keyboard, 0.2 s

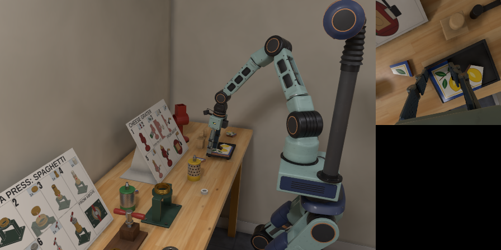R 149 736 1684, -13 99 6, 46 0 89, 58. Base. Camera 782, 1 34 94, 100 -3 0

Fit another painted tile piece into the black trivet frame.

> a2 f2 s2 q1 x9
